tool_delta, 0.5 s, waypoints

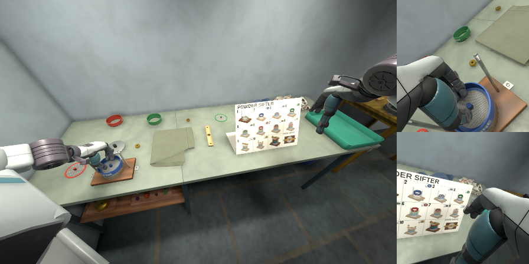R 474 331 414, 0 100 0, 42 0 91, 119, tips 21 -14 152, 30 130 154, 6 130 155. L -460 576 368, -1 100 -1, -6 -1 -100, 28, tips 22 -33 153, 30 -82 155, 6 -81 154. Base. Head 25 45. Camera 670, 0 70 71, 100 0 0

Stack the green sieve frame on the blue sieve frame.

R499500499t500500500 L500500492501501500502t500501500i500499500m500498500 B500500500
